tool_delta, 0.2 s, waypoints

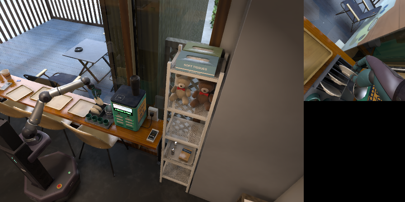R -537 1295 1425, 7 93 -36, 41 30 86, 0, tips 16 42 123, 24 55 125, 6 54 125, -11 43 56, -22 41 51. Base. Camera 1474, 0 68 73, 100 0 0

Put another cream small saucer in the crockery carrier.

R501502513499498495500t501524489i497485493m499488494r500500500l501500500
